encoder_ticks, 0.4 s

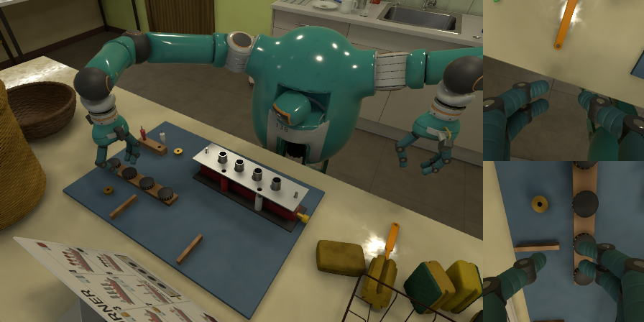R joints 86 80 -62 83 -82 97 38, 503 -407 128, -2 1 -100, -97 25 2, 35, tips 0 -28 145, 12 24 146, -12 24 146. L joints 126 102 -94 129 -64 91 -37, 319 314 190, 0 0 -100, 3 -100 0, 32, tips 0 25 145, 12 -24 147, -12 -24 147. Torso joints 469. Base. Camera 970 66 683, -71 -21 -67, -31 95 2
3024,2958,1340,2988,1116,3157,2480,35,0,-28,145,12,24,146,-12,24,146,3479,3213,980,3521,1316,3087,1626,32,0,25,145,12,-24,147,-12,-24,147,469,0,0,2048

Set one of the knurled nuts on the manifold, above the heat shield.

2985,2943,1295,2870,1096,3084,2351,37,0,-27,145,12,26,146,-12,26,146,3480,3214,981,3521,1317,3088,1626,32,0,25,145,12,-24,147,-12,-24,147,469,0,0,2048
